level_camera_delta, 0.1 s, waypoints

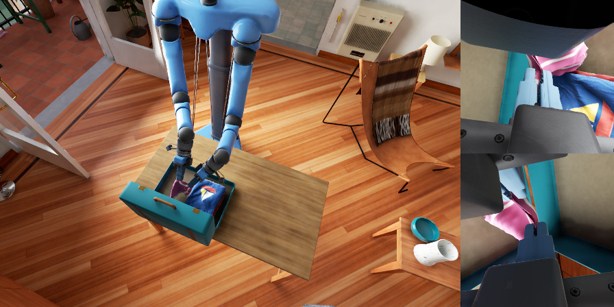R -204 1075 518, -17 78 -61, -30 -63 -72, 2. L -148 1103 497, -66 68 -32, 30 63 72, 7. Base. Camera 1310, 4 85 53, 100 -4 0

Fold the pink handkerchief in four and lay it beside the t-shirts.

R499512501497500501498 L499511501497500501499 B500501500
